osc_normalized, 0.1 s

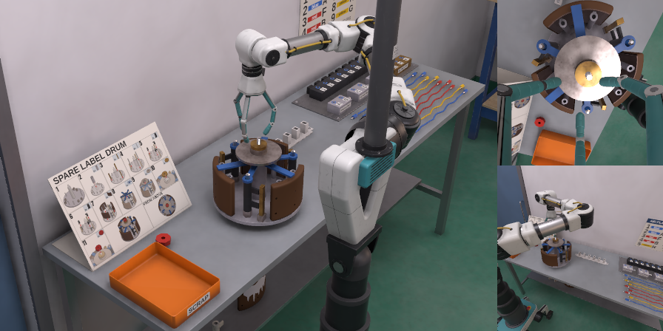R 479 -166 288, -1 0 -100, -98 19 1, 69, tips 0 -41 200, 35 21 199, -36 21 200. Base. Camera -716 1336 1463, 52 -65 -56, -78 -63 1

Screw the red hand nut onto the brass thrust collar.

[0.042, 0.139, -0.059, 0.000, 0.001, 0.120, 0.20, 0.000, 0.000, 0.000, 0.000, 0.000, 0.000, 0.000, 0.000, 0.000, 0.000, 0.000, 0.000]
